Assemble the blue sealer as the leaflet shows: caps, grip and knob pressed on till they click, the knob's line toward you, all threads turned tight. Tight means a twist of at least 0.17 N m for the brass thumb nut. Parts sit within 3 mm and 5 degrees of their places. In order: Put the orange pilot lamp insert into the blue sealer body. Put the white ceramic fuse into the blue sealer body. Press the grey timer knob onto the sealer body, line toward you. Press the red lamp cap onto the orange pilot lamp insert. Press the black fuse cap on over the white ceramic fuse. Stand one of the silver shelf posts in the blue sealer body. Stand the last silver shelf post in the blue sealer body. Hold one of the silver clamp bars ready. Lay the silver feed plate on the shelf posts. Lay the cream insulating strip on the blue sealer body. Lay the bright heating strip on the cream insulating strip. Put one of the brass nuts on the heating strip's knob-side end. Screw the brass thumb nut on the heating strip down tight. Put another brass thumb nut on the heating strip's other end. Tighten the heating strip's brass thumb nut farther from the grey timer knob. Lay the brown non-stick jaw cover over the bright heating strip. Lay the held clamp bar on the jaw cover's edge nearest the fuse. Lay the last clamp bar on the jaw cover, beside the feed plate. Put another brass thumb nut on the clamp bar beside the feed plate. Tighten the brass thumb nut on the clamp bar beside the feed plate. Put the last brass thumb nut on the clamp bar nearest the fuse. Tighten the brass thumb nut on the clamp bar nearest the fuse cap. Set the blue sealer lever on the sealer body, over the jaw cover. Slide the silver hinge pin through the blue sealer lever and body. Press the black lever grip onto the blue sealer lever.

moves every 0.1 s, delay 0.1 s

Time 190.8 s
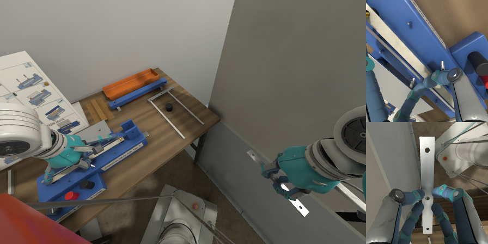C555 R558580260500600500404500526020t500486622i519500623m500519623r484500623e557542189 L424593277491599512570515430000t500503610i599500606m500491612r402500607e373518229 E520555

hold
hold
hold
L502498500
L501498500
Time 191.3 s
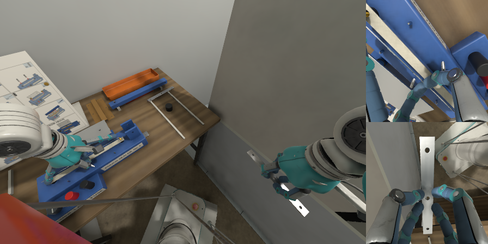C555 R558580260500600500404500526020t500486622i519500623m500519623r484500623e557542189 L424594277491599512570515430000t500503610i599500606m500491611r402500607e373518229 E520555

L500499500
L499501499
hold
L500501499
Lm500501500
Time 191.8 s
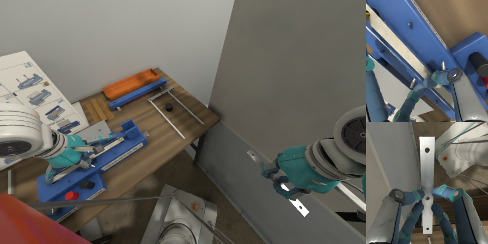C555 R558580260500600500404500526020t500486622i519500623m500519623r484500623e557542189 L424594277491599512570515430000t500503610i599500606m500490611r402500607e373519229 E520555

L502500499
L502498499
L501499499
Lm500501500
L500499500
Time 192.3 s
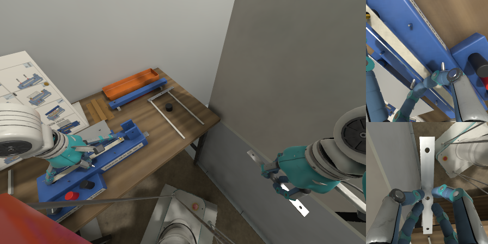C555 R558580260500600500404500526020t500486622i519500623m500519623r484500623e557542189 L425594277491599512570515430000t500503610i599500606m500490612r402500607e374519229 E520555

hold
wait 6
L501499500
hold
L501499500
hold
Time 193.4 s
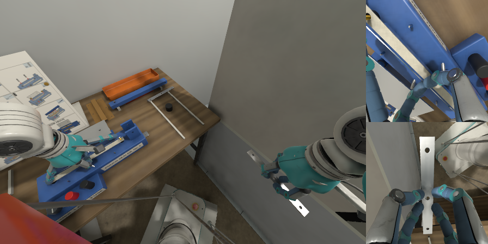C555 R558580260500600500404500526020t500486622i519500623m500519623r484500623e557542189 L425594277491599512570515430000t500503610i599500606m500490612r402500607e374519230 E520555

hold
L501498500
hold
L502499501
hold
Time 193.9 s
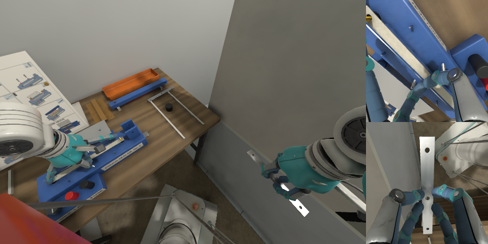C555 R558580260500600500404500526020t500486622i519500623m500519623r484500623e557542189 L425593277491599512570515430000t500503610i599500606m500490612r402500607e374519230 E520555

hold
hold
hold
hold
L500500499
hold
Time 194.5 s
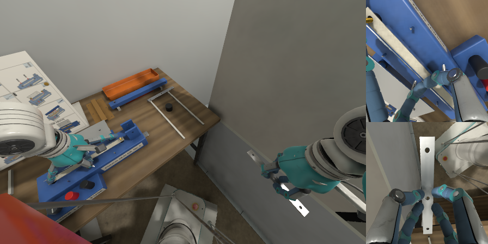C555 R558580260500600500404500526020t500486622i519500623m500519623r484500623e557542189 L426594277491599512570515430000t500503610i599500606m500490612r402500607e374519230 E520555

L500500499
Lm500501500
hold
hold
hold
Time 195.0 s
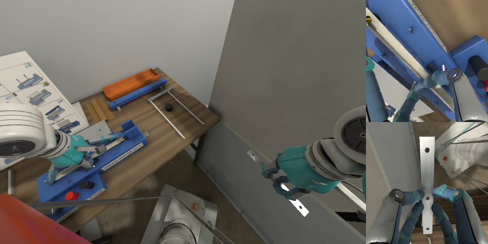C555 R558580260500600500404500526020t500486622i519500623m500519623r484500623e557542189 L426594277491599512570515430000t500503610i599500606m500490613r402500607e374520230 E520555

L500499500498500499500
L500498500496500497500
L500496500494500496500
L499495501494500496500
L499495501494500496500
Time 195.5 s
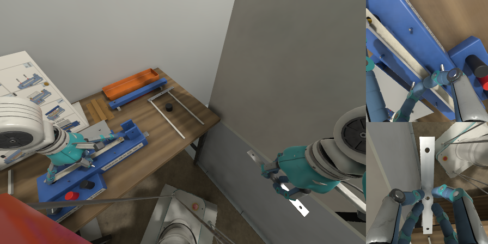C555 R558580260500600500404500526020t500486622i519500623m500519623r484500623e557542189 L426593277496600506571507430000t500503610i599500606m500490613r402500607e374519231 E520555

L499494500495500496500
L500493500m500501500
L500494500
hold
L500498499
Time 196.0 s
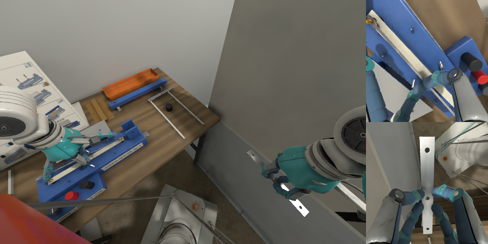C555 R558580260500600500404500526020t500486622i519500623m500519623r484500623e557542189 L426591277500600500571500429000t500503610i599500606m500490613r402500607e372517233 E520555

hold
hold
L500499500
hold
L500500500
L500502500
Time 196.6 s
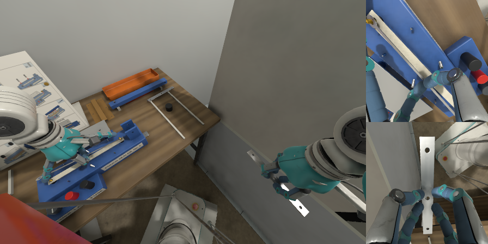C555 R558580260500600500404500526020t500486622i519500623m500519623r484500623e557542189 L426591277500600500571500429000t500503610i599500606m500490613r402500607e372517233 E520555

L499503500
L499502500
L499502500
L500502500
L500501500
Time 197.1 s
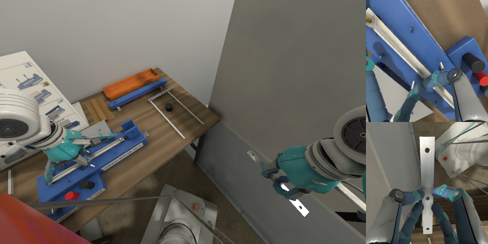C555 R558580260500600500404500526020t500486622i519500623m500519623r484500623e557542189 L425592277500600500571500429000t500503610i599500606m500490613r402500607e372517233 E520555

hold
hold
L500493500
L500488500
L499491500
hold
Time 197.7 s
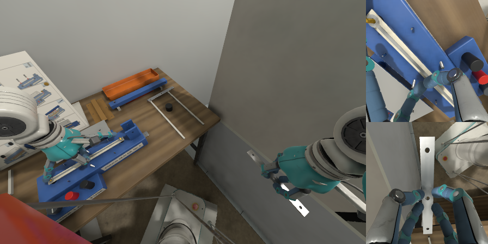C555 R558580260500600500404500526020t500486622i519500623m500519623r484500623e557542189 L426590277500600500571500429000t500503610i599500606m500490613r402500607e372517233 E520555

hold
hold
Lt500503503i499500501m500498502r501500501
Lt500515510i493500506m500484509r507500506
Lt500539517i484500512m500464513r516500512
Lt500558511i478500514m500455510r522500514
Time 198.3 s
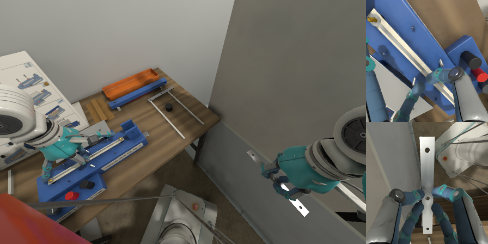C555 R558580260500600500404500526020t500486622i519500623m500519623r484500623e557542189 L425590277500600500571500429016t500512617i595500609m500482619r406500610e371516233 E520555

Li480500512m500455502r519500511
Lt500529497m500470497
Lt500515496i494500503m500481496
hold
hold
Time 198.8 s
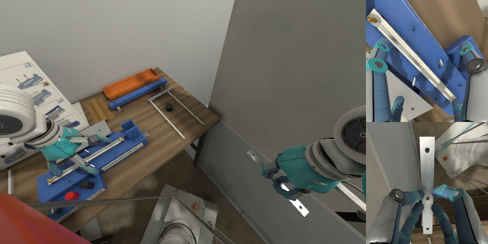C555 R558580260500600500404500526020t500486622i519500623m500519623r484500623e557542189 L425590277500600500571500429126t500570624i573500623m500430624r426500623e371516233 E520555

L500492500t500491500i491500500m500508499r509500500
L500486500t500487500i488500500m500511500r513500500
L500484500t500489500i489500500m500511500r512500500
L500486500t500493500i489500500m500511500r511500500
L500491500t500495500i489500500m500511500r512500500
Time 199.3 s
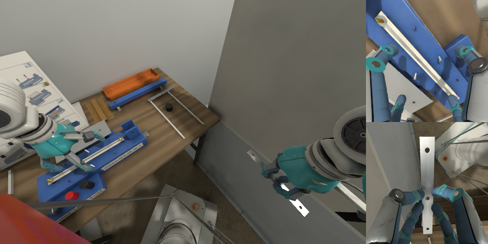C555 R558580260500600500404500526020t500486622i519500623m500519623r484500623e557542189 L426584277500600500571500429104t500558624i559500623m500441624r441500623e370515233 E520555

Lt500495500i489500500m500511500r512500500
Lt500495500i489500500m500511500r512500500
Lt500494500i489500500m500511500r512500500
Lt500493500i488500500m500511500r512500500
Lt500492500i488500500m500512500r512500500
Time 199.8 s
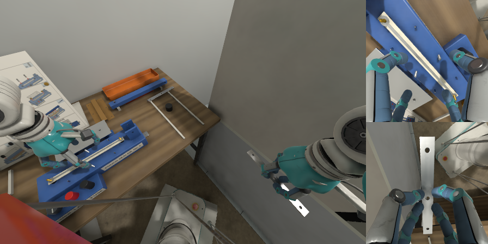C555 R558580260500600500404500526020t500486622i519500623m500519623r484500623e557542189 L425584277500600500571500429078t500549624i542500623m500458624r459500623e370515234 E520555

Lt500491500i488500500m500512500r512500500
Lt500491500i487500500m500513500r512500500
L500499500500501500500t500488500i488500500m500511500r507500500
L501498500500503499500t500487500i494500500m500506500r506500500e501501499
L501498501500505498500t500487499i496500499m500504499e502502495
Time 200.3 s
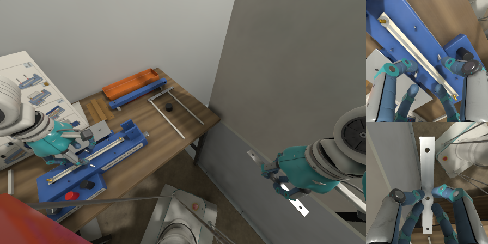C555 R558580260500600500404500526020t500486622i519500623m500519623r484500623e557542189 L426583277500600500569500428046t500533624i526500624m500474624r473500623e370515233 E520555

L501498501500506498500t500497498i494500498m500507498r507500498e504504492
L500499501500508498500t500497500i498500500m500502500r502500500e505505490
L500499501501510497500t500498499i498500499m500502499r503500499e506505487
L500498501501511497500t500493499i494500498m500506498r506500498e507506485
L499498501501512497500t500497500i501500500m500499500r499500500e509507484
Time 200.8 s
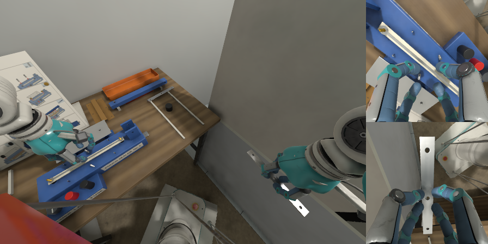C555 R558580260500600500404500526020t500486622i519500623m500519623r484500623e557542189 L426583278505600501557498418033t500525622i521500622m500479622r479500622e372517228 E520555

L497499501501514497500t500499499i497500499m500503499r503500499e510507481
L495499501502515497500t500501501i504500501m500496501r496500501e511506480
L493498500503515497500i503500501m500497501r497500501e511506478
L491498499503516497500t500500501e513506476
L488499498503517498500e515505475
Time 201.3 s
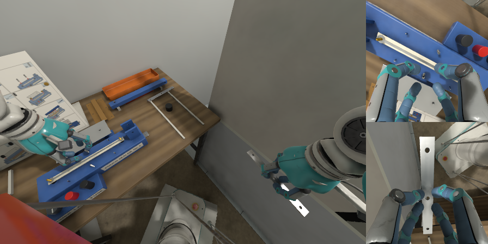C555 R558580260500600500404500526020t500486622i519500623m500519623r484500623e557542189 L424583279511599503535499406033t500524623i523500622m500478623r477500623e377520219 E520555

L485500496503517499500e516504474
L482500494504517499500e517503473
L480499491504518499500e518502472
L477499488504518500500e519500473
L475500486503518501500e519499474
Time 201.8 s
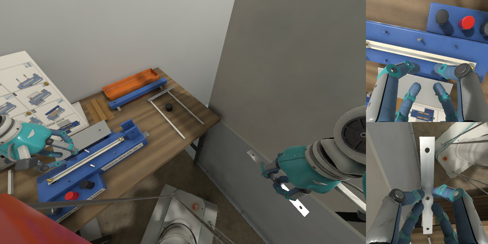C555 R558580260500600500404500526020t500486622i519500623m500519623r484500623e557542189 L415583276515599505504505400034t500524623i523500623m500477623r477500623e386522205 E520555

L473500483503517502500e520498474
L473500480503517503500e521497474
L472499477502517503500e522496475
L472499474502517503500e522495477
L472499471501516503500e522494477
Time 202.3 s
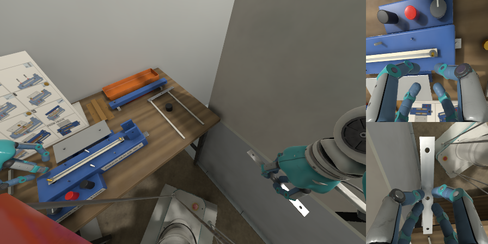C555 R558580260500600500404500526020t500486622i519500623m500519623r484500623e557542189 L400583266512599507472510404034t500524623i523500623m500477623r477500623e396520191 E520555

L473498470501515504500e521493479
L475497469500514504500e521493481
L477496468499514504500e520493483
L479495468499513504500e519493485
L481495469499512504500e518493486
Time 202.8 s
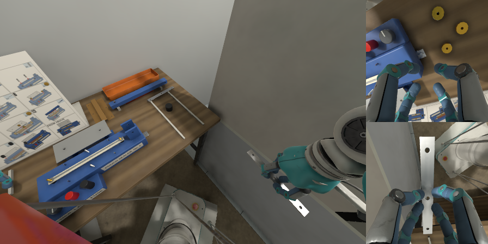C555 R558580260500600500404500526020t500486622i519500623m500519623r484500623e557542189 L386582249507600505447508415034t500524623i523500623m500477623r477500623e408516181 E520555

L483494471498511503500e517494489
L486494473498509503500e515494491
L489495476498508502500e513494492
L490495479498507502500e511495493
L492495482499506502500e509496495
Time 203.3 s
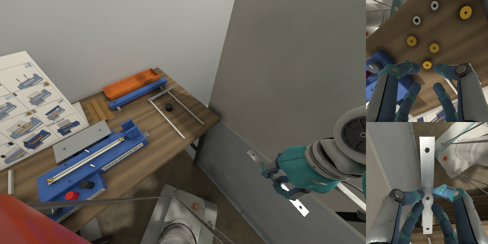C555 R558580260500600500404500526020t500486622i519500623m500519623r484500623e557542189 L378580235502600501433502426034t500524623i523500623m500477623r477500623e416513175 E520555

L494497487499504501500e507497496
L497497492499502501500e504498498
L498498496e502499499
Le501500499
hold
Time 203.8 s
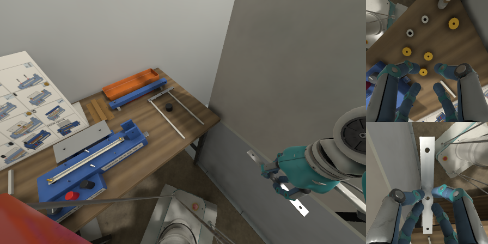C555 R558580260500600500404500526020t500486622i519500623m500519623r484500623e557542189 L375579229500600500429500429034t500524623i523500623m500477623r477500623e419511173 E520555

hold
hold
L501511500500501500500
L502523500
L502533500500501499500
L501537500e503514512
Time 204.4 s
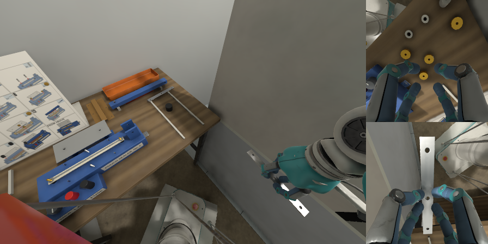C555 R558580260500600500404500526020t500486622i519500623m500519623r484500623e557542189 L376585229500600500429500430034t500524623i523500623m500477623r477500623e420513174 E520555

L500533500
L501525500
L500513500
hold
hold
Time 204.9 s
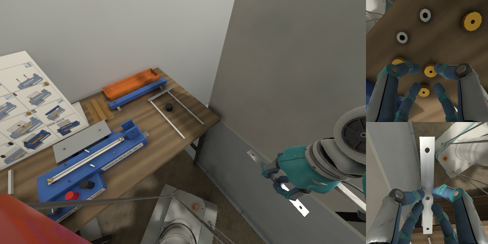C555 R558580260500600500404500526020t500486622i519500623m500519623r484500623e557542189 L376599230501600500428500430034t500524623i523500623m500477623r477500623e420518178 E520555

hold
L498503501
L496508503500499501500
L495513504
L497515503
L499514501
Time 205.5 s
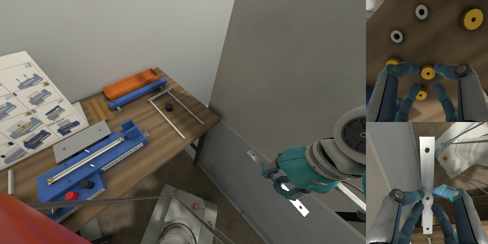C555 R558580260500600500404500526020t500486622i519500623m500519623r484500623e557542189 L374603231500600500429500429034t500524623i523500623m500477623r477500623e419520181 E520555

L500510501
L500505500
hold
hold
hold
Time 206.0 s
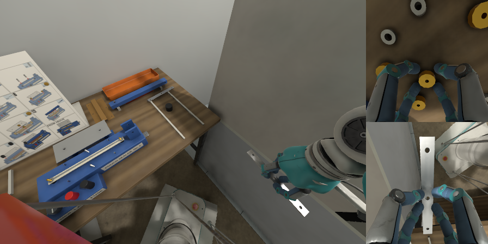C555 R558580260500600500404500526020t500486622i519500623m500519623r484500623e557542189 L374607231500600500429500429034t500524623i523500623m500477623r477500623e418521182 E520555

L500500500
L500502500
L499503501
L499503500499501499500
L500499500500500500500
Lm500499501r498500501
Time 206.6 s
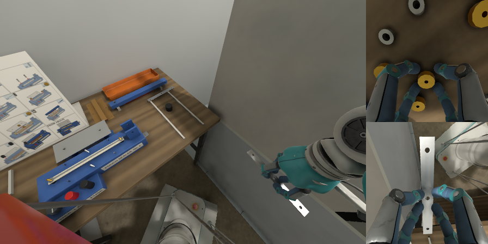C555 R558580260500600500404500526020t500486622i519500623m500519623r484500623e557542189 L374608231500600500429500430033t500524623i523500623m500477623r477500623e417521183 E520555

L500499500500500500500m500499501
hold
hold
hold
L500498500t500495500i496500500m500505500r505500500
L501498500499500499500
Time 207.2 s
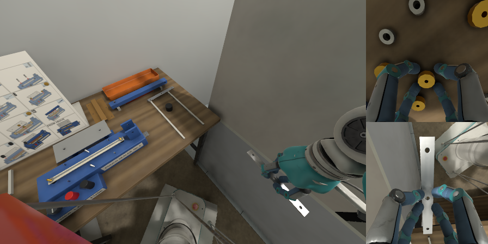C555 R558580260500600500404500526020t500486622i519500623m500519623r484500623e557542189 L374608231500600500429500430032t500523623i523500623m500477623r477500623e418521183 E520555

Lt500495500i496500500m500506500r505500500
L500498500500500500500t500495500i496500500m500505500r505500500
Lt500495500i496500500m500505500r505500500
Lt500499500i496500501m500501500r505500500
Lt500501499i498500500m500501499r501500499
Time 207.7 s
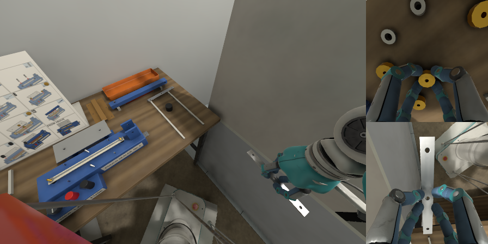C555 R558580260500600500404500526020t500486622i519500623m500519623r484500623e557542189 L374607231500600500429500430022t500517624i518500624m500482624r483500624e417521183 E520555

Lt500495498i495500498m500508497r506500497
Lt500491496i491500494m500513494r511500494
Lt500489495i487500493m500516492r514500493
Lm500515493
hold
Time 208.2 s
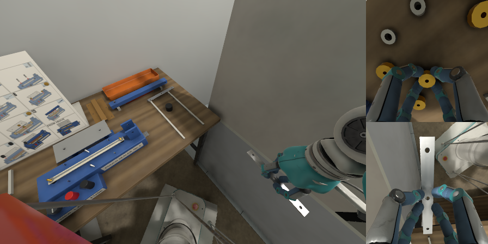C555 R558580260500600500404500526020t500486622i519500623m500519623r484500623e557542189 L374607231500600500429500430019t500516623i516500622m500484623r484500623e417521182 E520555

L500498500
L500492500m500514493
L500486500
L500488500
hold
hold
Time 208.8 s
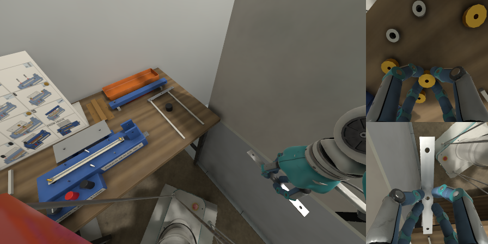C555 R558580260500600500404500526020t500486622i519500623m500519623r484500623e557542189 L374603231500600500429500430019t500516623i516500622m500484623r484500623e417520181 E520555

hold
hold
L500498501500499500500
L500497503500496500500
L501497505500493500500e498500500
L502496506500491500500e496499500
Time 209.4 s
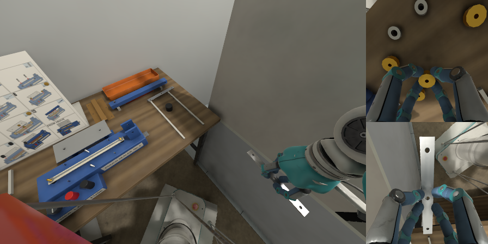C555 R558580260500600500404500526020t500486622i519500623m500519623r484500623e557542189 L374603232500600500432500427019t500516623i516500622m500484623r484500623e418520181 E520555

L503494508500488501500e496498500
L503493509500485501500e496499500
L504492510500483500500e494499500
L505491511500481500500e494499500
L506491512500479501500e494498500
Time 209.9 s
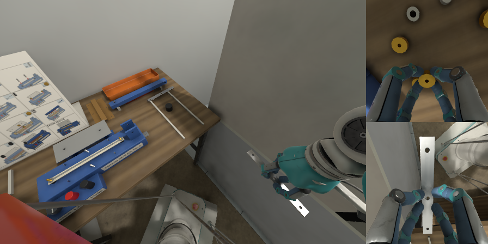C555 R558580260500600500404500526020t500486622i519500623m500519623r484500623e557542189 L376599237500600500456500410019t500516623i516500622m500484623r484500623e415519181 E520555

L507491513501477501500e493498500
L507490513501475500500e492498500
L508489513500474500500e492498501
L509488513500474501500e492498501
L510488512500473501500e492498500
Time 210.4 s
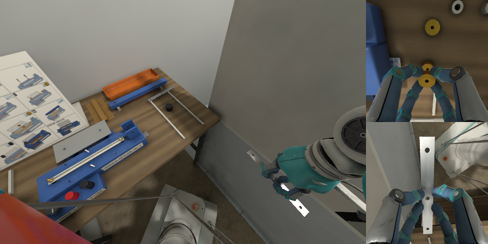C555 R558580260500600500404500526020t500486622i519500623m500519623r484500623e557542189 L380595243500600500496500400019t500516623i516500622m500484623r484500623e412519181 E520555

L511489511500473500500e492498500
L511489511500473500500e492498501
L511489510500474500500e492497501
L511489509501474500500e493497500
L510489507500475500500e493498500
